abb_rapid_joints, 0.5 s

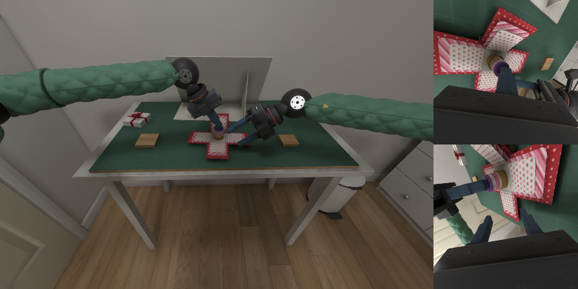R joints 92 60 -91 128 -60 40 -126, 597 -76 79, -1 82 -57, 1 -57 -82, 60. L joints 97 40 -89 117 104 -63 76, 662 -17 88, 1 -50 -87, 1 -87 50, 0. Torso joints 445. Base. Head -1 39. Camera 146 -3 415, 77 -1 -63, -1 -100 0
T_ROB_R: MoveAbsJ [92.2,60.4,-91.3,128.5,-60.4,40.5,-126.3], vmax, fine, tool0;
T_ROB_R: g_MoveTo 59.9;
T_ROB_L: MoveAbsJ [97.3,40.5,-89.3,117.2,103.6,-62.8,76.3], vmax, fine, tool0;
T_ROB_L: g_MoveTo 0.0;
Set_torso [444.7];
Set_base [0.0,0.0,0.0];
Set_head [-0.8,38.9];

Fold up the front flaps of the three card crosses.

T_ROB_R: MoveAbsJ [91.3,59.4,-93.7,131.8,-66.1,36.8,-121.8], vmax, fine, tool0;
T_ROB_L: MoveAbsJ [97.1,40.4,-89.5,117.2,103.5,-62.8,76.2], vmax, fine, tool0;
T_ROB_L: g_MoveTo 0.8;
Set_base [0.0,-0.1,0.0];
